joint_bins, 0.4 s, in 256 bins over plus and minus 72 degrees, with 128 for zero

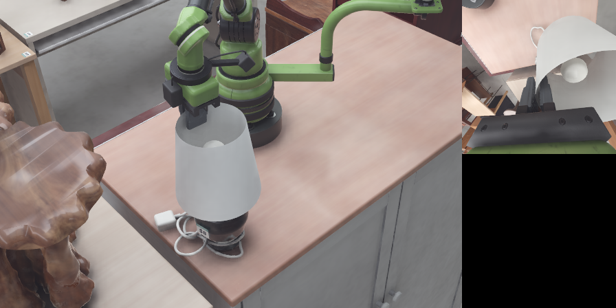R joints 8 28 81 -32 92 17, 319 -59 275, -11 -7 -99, 77 63 -12, 8. Camera 1213 123 978, -75 -10 -66, -8 99 -5

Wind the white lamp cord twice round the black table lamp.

129 140 106 126 129 51 16
